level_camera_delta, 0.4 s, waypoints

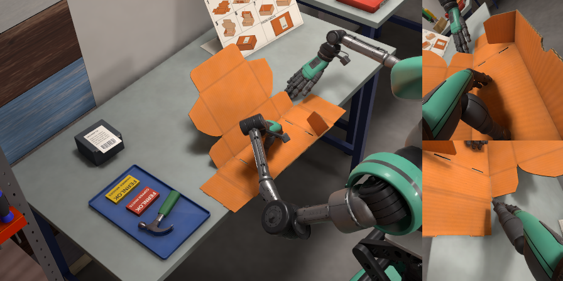R 299 1351 1593, 14 99 3, -95 14 -29, 29, tips 56 104 74, 27 142 99, 4 153 102, -18 145 97, -41 124 84. L 118 1345 1306, 0 100 4, -52 3 -85, 96, tips 16 12 122, 21 -106 124, 4 -107 125, -13 -107 122, -28 -103 103. Base. Camera 2140, -5 70 71, 100 6 0

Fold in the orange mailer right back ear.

R508470440501481500501t500500500i500503497m500500500l500500500 L500511498499499500492t500495501i500500500m500510502l500499500 B500500500
